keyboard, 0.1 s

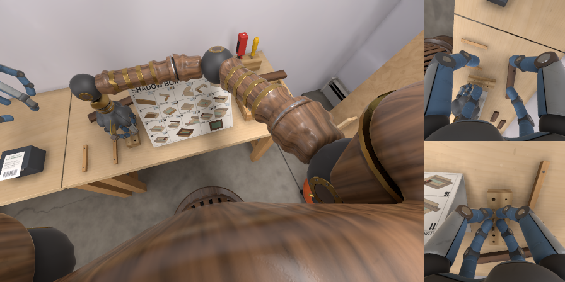R -385 664 358, 1 100 0, -90 1 43, 17, tips 0 -18 179, 18 0 178, 0 18 179, -18 0 179. L -653 439 341, 0 100 0, -98 0 21, 88, tips 0 54 179, 53 0 179, 0 -54 179, -54 0 179. Base. Camera 743, 0 91 42, 100 0 0

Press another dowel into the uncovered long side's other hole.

-
